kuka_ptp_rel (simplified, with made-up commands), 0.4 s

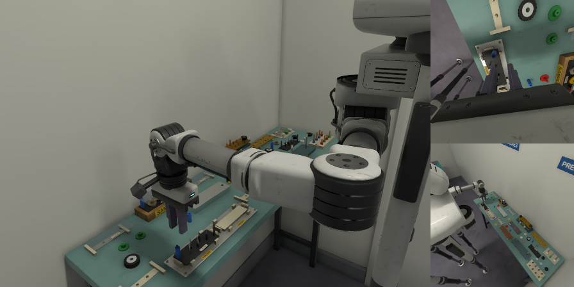R joints -106 93 90 113 87 88 83, 539 347 891, 1 0 -100, 100 0 1, 24. Torso joints 621. Base. Camera 85 733 1347, 59 -71 -39, -78 -62 -5

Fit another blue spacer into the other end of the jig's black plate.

PTP_REL {A1 9.50, A2 -0.84, A3 0.38, A4 2.35, A5 1.03, A6 -0.09, A7 -11.85}
SET_torso({t1 1.8})
